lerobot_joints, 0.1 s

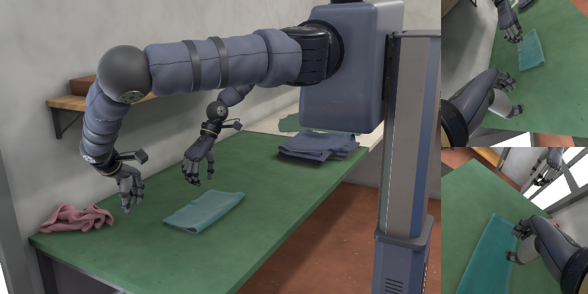R joints 83 22 -122 87 103 -21 -27, 491 -5 123, 0 -3 -100, 17 99 -3, 41, tips 15 19 125, 21 74 125, 4 75 125, -12 75 122, -28 77 109. L joints 94 57 -132 88 -36 33 99, 508 292 162, 0 0 -100, -32 95 0, 42, tips 15 -18 124, 21 -75 126, 4 -76 125, -12 -76 122, -27 -78 109. Torso joints 850. Base. Camera -252 993 647, 53 -79 -32, -84 -54 -5
{"right_j1.pos": 83.3, "right_j2.pos": 22.2, "right_j3.pos": -122.2, "right_j4.pos": 87.4, "right_j5.pos": 103.0, "right_j6.pos": -21.3, "right_j7.pos": -26.9, "right_grip.pos": 43, "right_thumb_x.pos": 15.1, "right_thumb_y.pos": 18.9, "right_thumb_z.pos": 124.5, "right_index_x.pos": 21.1, "right_index_y.pos": 74.5, "right_index_z.pos": 125.2, "right_middle_x.pos": 4.0, "right_middle_y.pos": 75.0, "right_middle_z.pos": 125.1, "right_ring_x.pos": -12.2, "right_ring_y.pos": 75.1, "right_ring_z.pos": 121.6, "right_little_x.pos": -27.7, "right_little_y.pos": 77.2, "right_little_z.pos": 109.2, "left_j1.pos": 94.3, "left_j2.pos": 57.0, "left_j3.pos": -131.9, "left_j4.pos": 87.6, "left_j5.pos": -36.1, "left_j6.pos": 33.2, "left_j7.pos": 98.8, "left_grip.pos": 44, "left_thumb_x.pos": 15.1, "left_thumb_y.pos": -18.2, "left_thumb_z.pos": 124.1, "left_index_x.pos": 21.0, "left_index_y.pos": -75.5, "left_index_z.pos": 125.6, "left_middle_x.pos": 3.9, "left_middle_y.pos": -75.6, "left_middle_z.pos": 125.3, "left_ring_x.pos": -12.5, "left_ring_y.pos": -75.8, "left_ring_z.pos": 121.7, "left_little_x.pos": -27.3, "left_little_y.pos": -77.9, "left_little_z.pos": 109.3, "t1.pos": 849.7, "forward.pos": 0.0, "left.pos": 0.0, "turn_left.pos": 0.0}

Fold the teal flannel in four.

{"right_j1.pos": 81.7, "right_j2.pos": 17.3, "right_j3.pos": -121.1, "right_j4.pos": 82.8, "right_j5.pos": 106.5, "right_j6.pos": -23.3, "right_j7.pos": -31.2, "right_grip.pos": 42, "right_thumb_x.pos": 15.0, "right_thumb_y.pos": 19.3, "right_thumb_z.pos": 124.5, "right_index_x.pos": 21.1, "right_index_y.pos": 75.2, "right_index_z.pos": 125.9, "right_middle_x.pos": 4.0, "right_middle_y.pos": 75.0, "right_middle_z.pos": 124.7, "right_ring_x.pos": -12.2, "right_ring_y.pos": 74.8, "right_ring_z.pos": 121.6, "right_little_x.pos": -27.7, "right_little_y.pos": 77.0, "right_little_z.pos": 109.2, "left_j1.pos": 94.5, "left_j2.pos": 57.1, "left_j3.pos": -132.0, "left_j4.pos": 87.7, "left_j5.pos": -36.1, "left_j6.pos": 33.2, "left_j7.pos": 98.9, "left_grip.pos": 44, "left_thumb_x.pos": 15.2, "left_thumb_y.pos": -18.6, "left_thumb_z.pos": 124.2, "left_index_x.pos": 21.8, "left_index_y.pos": -75.0, "left_index_z.pos": 125.6, "left_middle_x.pos": 3.8, "left_middle_y.pos": -76.0, "left_middle_z.pos": 125.3, "left_ring_x.pos": -12.5, "left_ring_y.pos": -76.0, "left_ring_z.pos": 121.7, "left_little_x.pos": -27.3, "left_little_y.pos": -78.1, "left_little_z.pos": 109.4, "t1.pos": 848.8, "forward.pos": 0.1, "left.pos": 0.0, "turn_left.pos": 0.0}
